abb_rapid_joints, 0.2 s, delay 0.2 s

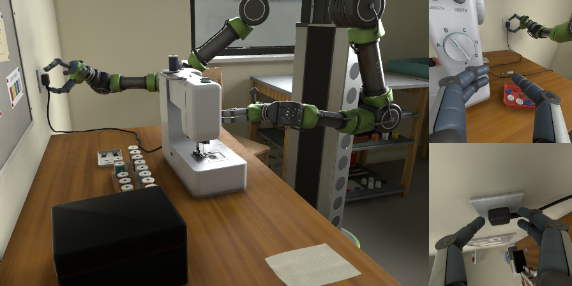R joints 39 43 46 130 -63 70, 785 -550 220, 95 30 -9, -9 -1 -100, 56, tips 0 -36 145, 12 38 147, -12 37 147. L joints -21 -29 131 76 -65 16, 375 -53 122, 73 -68 -9, -69 -72 -9, 39, tips 0 29 145, 12 -28 146, -12 -28 146. Torso joints 469. Base. Camera 1103 855 433, -57 -75 -34, -79 61 0
T_ROB_R: MoveAbsJ [39.3,43.2,46.1,130.3,-63.1,69.7], vmax, fine, tool0;
T_ROB_R: g_MoveTo 56.1;
T_ROB_R: Set_thumb [0.0,-35.7,145.2];
T_ROB_R: Set_index [11.5,38.0,146.8];
T_ROB_R: Set_middle [-11.5,37.1,146.8];
T_ROB_L: MoveAbsJ [-21.0,-29.2,131.0,76.5,-64.8,15.8], vmax, fine, tool0;
T_ROB_L: g_MoveTo 39.3;
T_ROB_L: Set_thumb [0.0,28.7,145.4];
T_ROB_L: Set_index [11.5,-27.5,146.3];
T_ROB_L: Set_middle [-11.5,-27.8,146.3];
Set_torso [469.0];
Set_base [0.0,0.0,0.0];

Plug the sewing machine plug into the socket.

T_ROB_R: MoveAbsJ [42.9,32.0,67.7,124.9,-59.7,81.5], vmax, fine, tool0;
T_ROB_R: g_MoveTo 55.5;
T_ROB_R: Set_thumb [0.0,-36.9,145.6];
T_ROB_R: Set_index [11.5,36.0,146.8];
T_ROB_R: Set_middle [-11.5,36.1,146.8];
T_ROB_L: MoveAbsJ [-21.0,-29.3,131.0,76.5,-64.8,15.8], vmax, fine, tool0;
T_ROB_L: g_MoveTo 39.2;
T_ROB_L: Set_thumb [0.0,28.2,145.4];
T_ROB_L: Set_index [11.5,-27.3,146.3];
T_ROB_L: Set_middle [-11.5,-27.3,146.4];
